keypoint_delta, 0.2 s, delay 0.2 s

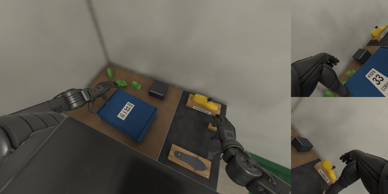R 306 533 178, 8 89 45, 16 -45 88, 81, tips 13 -11 103, 17 89 104, 4 89 105, -11 90 102, -24 88 86. L -177 532 361, 21 93 31, -57 37 -73, 81, tips 12 10 103, 18 -89 104, 4 -89 105, -11 -90 102, -24 -88 86. Base. Head 25 57. Camera 780, 0 84 54, 100 0 0

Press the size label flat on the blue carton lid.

R500500501500500499501501499t500501500i501500500m500500500r500501500l500500500 L499499500499500500499500500t500500500i500500501m500500500r500500500l500500500 B500500500
